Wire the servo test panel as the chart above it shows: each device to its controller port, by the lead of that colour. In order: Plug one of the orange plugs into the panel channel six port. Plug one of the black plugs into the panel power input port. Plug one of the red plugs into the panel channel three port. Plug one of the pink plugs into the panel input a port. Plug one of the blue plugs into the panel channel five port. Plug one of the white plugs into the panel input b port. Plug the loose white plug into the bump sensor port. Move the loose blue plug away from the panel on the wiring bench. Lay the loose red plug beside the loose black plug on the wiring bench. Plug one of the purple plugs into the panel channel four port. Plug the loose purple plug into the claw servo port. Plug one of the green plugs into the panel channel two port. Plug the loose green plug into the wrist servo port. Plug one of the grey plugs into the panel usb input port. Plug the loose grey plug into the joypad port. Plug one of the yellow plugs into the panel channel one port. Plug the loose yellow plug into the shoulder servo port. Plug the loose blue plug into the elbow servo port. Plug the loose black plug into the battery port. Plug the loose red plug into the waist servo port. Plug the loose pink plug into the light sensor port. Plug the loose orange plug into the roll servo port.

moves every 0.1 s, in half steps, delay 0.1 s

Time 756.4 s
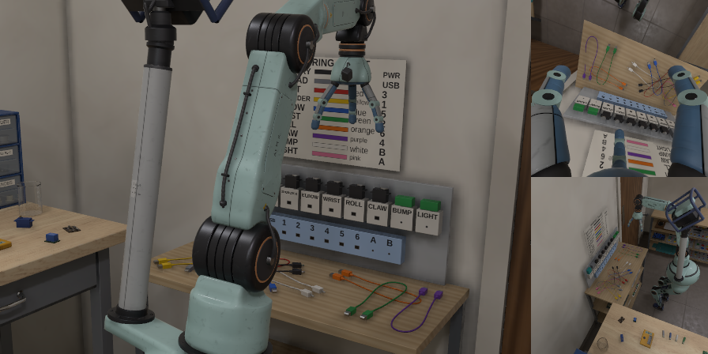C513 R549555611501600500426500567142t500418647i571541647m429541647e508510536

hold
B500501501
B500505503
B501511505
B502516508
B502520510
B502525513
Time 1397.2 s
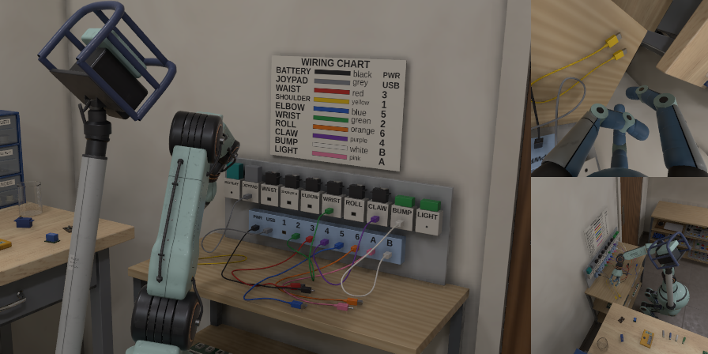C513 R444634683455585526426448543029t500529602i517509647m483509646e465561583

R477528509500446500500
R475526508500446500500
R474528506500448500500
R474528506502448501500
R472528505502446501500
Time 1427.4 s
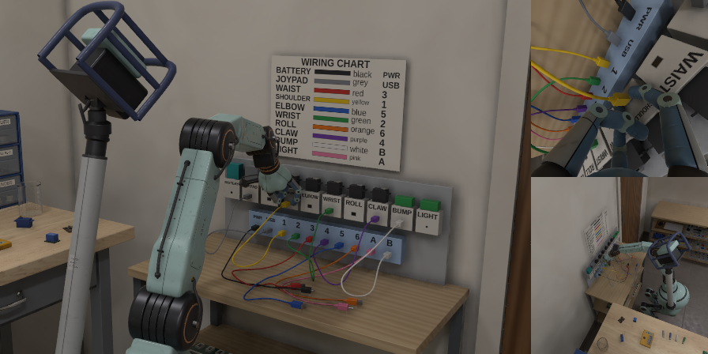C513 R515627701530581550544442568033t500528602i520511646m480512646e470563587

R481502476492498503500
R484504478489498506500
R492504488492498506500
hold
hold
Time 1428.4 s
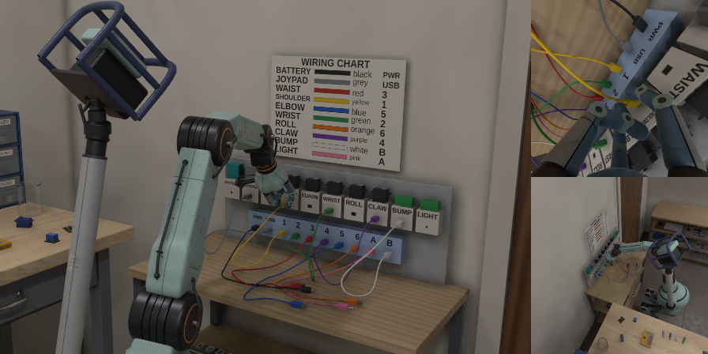C513 R512627696527585545545448573023t500528602i514508647m487507647e470563586

hold
hold
hold
hold
Rt500500499
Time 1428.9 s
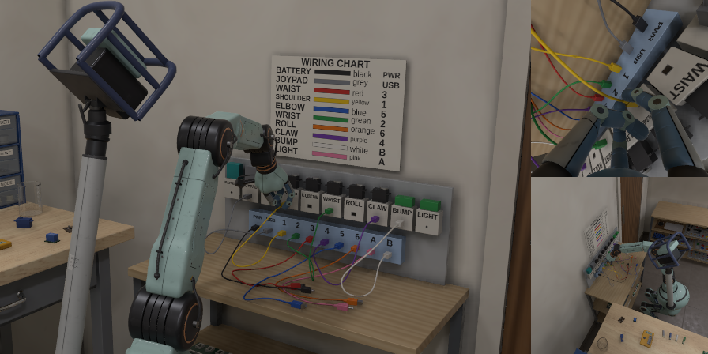C513 R512627696527585545545448573019t500528600i511506646m489506647e470563586

Rt500500498
hold
Rt500500499
Rt500500501
R502498504
R505498507t500500502
R506498511
R508496512i499501500
R510496513i499504501m502506500
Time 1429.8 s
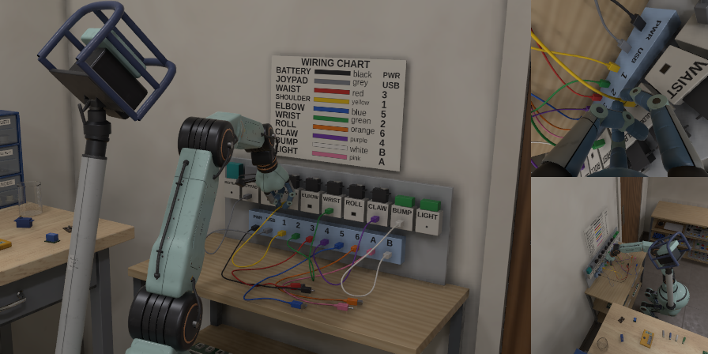C513 R513627697527585545545448573017t500528602i511502646m489501646e470563587

R510496516t500500498i498509502m502511501
R511498518i497514503m502516502
R513498519i499517504m499518504
R513498516i500518505m497519505
R510498516
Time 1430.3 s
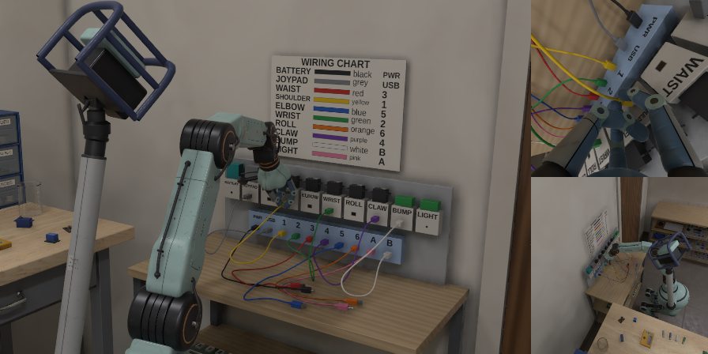C513 R514626699526586544545449573016t500528600i509500646m489500645e471565590

R511500518
R511504515
R506502505
R500500494
R495496488
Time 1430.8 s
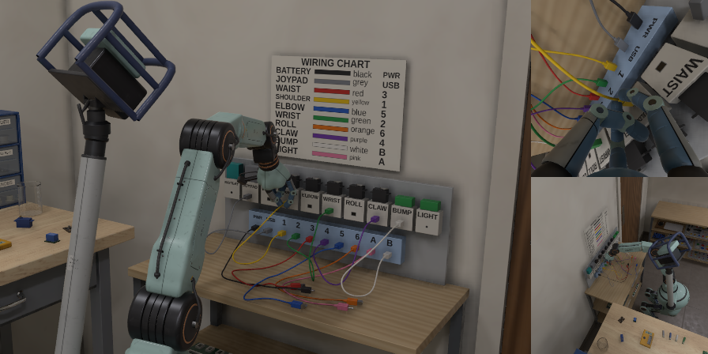C513 R513626698526586544545449573017t500528600i509504648m488505647e470564588

R493492486i502502498m502501499
R494492492i507501499m503497497
Ri510496499m503491496
Ri502497499m501496499
Ri497498499m499499501
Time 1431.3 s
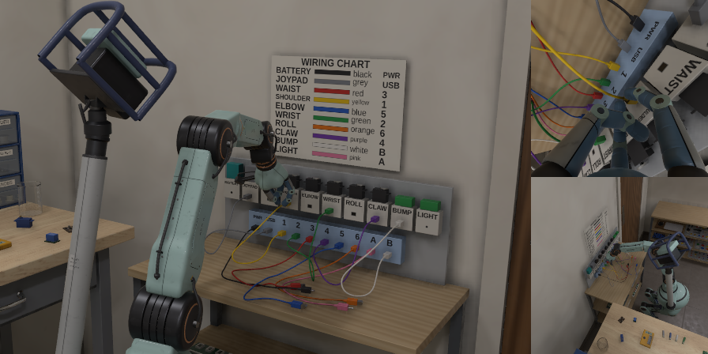C513 R512625696527585545545448573021t500528600i516507648m491504645e470562585

Rt500500501i507506499m491506501
Rt500500502i508506500m492506500
Ri509506500m492506500
Rm491505501
hold
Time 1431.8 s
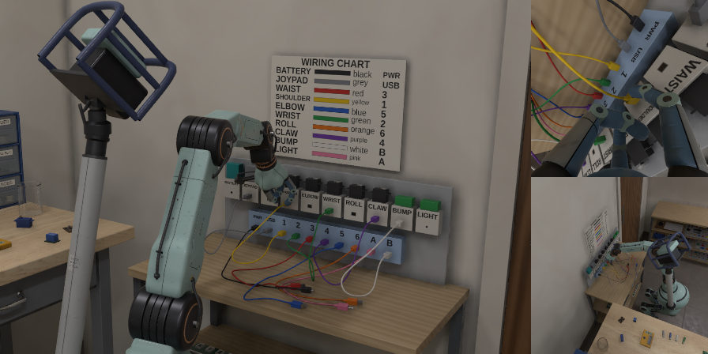C513 R512625696527585545545448573034t500528602i522512647m482511646e469562585

hold
Rm498501500
hold
hold
hold
R495492493
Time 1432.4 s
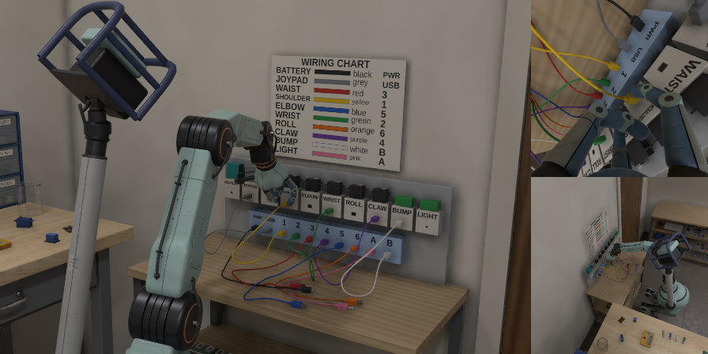C513 R512625696527585545545448573038t500528602i523513647m477513647e469562585

R489482482500502500500
R483474464500508500500
R485476447498514499500
R491494431498526499500
R498514419500540500500
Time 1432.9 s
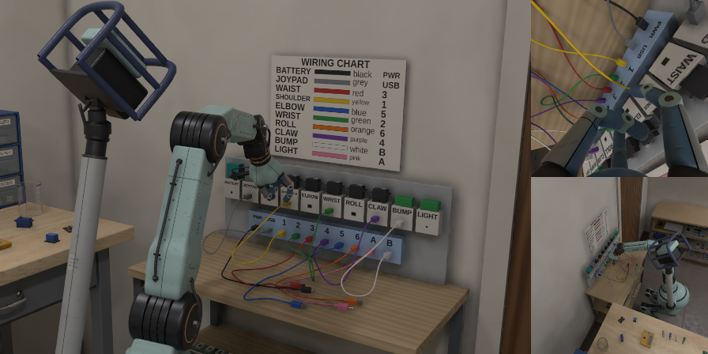C513 R509620686531585543550447569038t500528602i523513647m477513647e467559578

R505526412500548500500
R509532410497552500500
R510536411497552500500
R509538413497552500500
R510536411497552500500
